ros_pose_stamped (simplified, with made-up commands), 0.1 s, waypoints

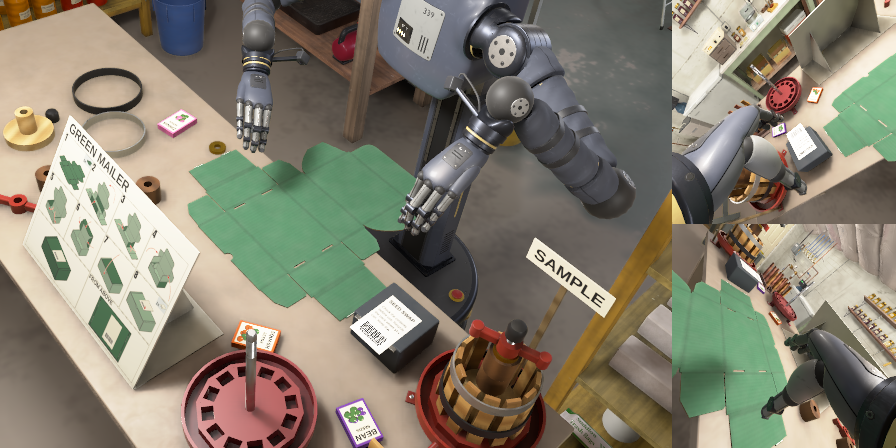R 471 -81 123, 32 23 -92, 43 83 36, 96, tips 15 -12 123, 21 106 124, 4 106 125, -13 107 122, -28 104 102. L 428 388 291, 0 0 -100, -100 0 0, 96, tips 15 12 123, 21 -106 124, 4 -106 125, -13 -107 122, -28 -104 102. Base. Camera 1146 917 1140, -47 -50 -73, -79 61 10
right_pose: {position: {x: 0.4711, y: -0.0809, z: 0.1230}, orientation: {x: 0.250, y: 0.947, z: 0.155, w: 0.127}}
right_gripper: {position: 0.0960}
right_thumb: {thumb_x: 0.0150, thumb_y: -0.0121, thumb_z: 0.1231}
right_index: {index_x: 0.0211, index_y: 0.1057, index_z: 0.1242}
right_middle: {middle_x: 0.0040, middle_y: 0.1063, middle_z: 0.1253}
right_ring: {ring_x: -0.0125, ring_y: 0.1067, ring_z: 0.1216}
right_little: {little_x: -0.0282, little_y: 0.1044, little_z: 0.1022}
left_pose: {position: {x: 0.4278, y: 0.3876, z: 0.2914}, orientation: {x: 0.707, y: -0.707, z: 0.000, w: 0.001}}
left_gripper: {position: 0.0960}
left_thumb: {thumb_x: 0.0151, thumb_y: 0.0120, thumb_z: 0.1231}
left_index: {index_x: 0.0211, index_y: -0.1057, index_z: 0.1242}
left_middle: {middle_x: 0.0040, middle_y: -0.1062, middle_z: 0.1253}
left_ring: {ring_x: -0.0125, ring_y: -0.1069, ring_z: 0.1215}
left_little: {little_x: -0.0281, little_y: -0.1044, little_z: 0.1022}
base: {forward: 0.0000, left: 0.0000, turn_left: 0.000}

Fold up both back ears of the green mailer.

right_pose: {position: {x: 0.4236, y: -0.1055, z: 0.0892}, orientation: {x: 0.266, y: 0.959, z: 0.090, w: 0.030}}
right_thumb: {thumb_x: 0.0149, thumb_y: -0.0120, thumb_z: 0.1231}
right_index: {index_x: 0.0211, index_y: 0.1056, index_z: 0.1243}
right_ring: {ring_x: -0.0126, ring_y: 0.1067, ring_z: 0.1216}
left_pose: {position: {x: 0.4283, y: 0.3876, z: 0.2916}, orientation: {x: 0.707, y: -0.707, z: 0.000, w: 0.000}}
base: {forward: -0.0002, left: 0.0000, turn_left: 0.000}
